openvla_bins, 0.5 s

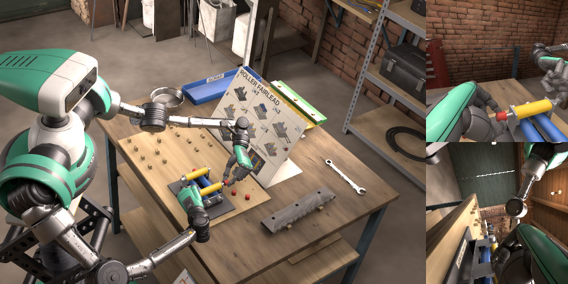R -72 190 1776, 21 -3 98, -64 -76 11, 0, tips 21 44 80, 17 48 124, 6 44 75, -10 40 66, -23 39 59. L 53 141 1847, -52 85 7, -55 -39 74, 5, tips 16 -32 124, 15 -60 126, 7 -45 63, -10 -43 56, -22 -42 51. Base. Camera 1417, 8 -75 -66

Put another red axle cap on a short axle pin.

129 127 129 127 127 128 1 128 128 128 128 130 128 128 128 128 128 128 128 128 128 128 119 132 123 128 129 129 0 128 128 128 128 128 128 128 128 128 128 128 128 128 128 128 128 128 128
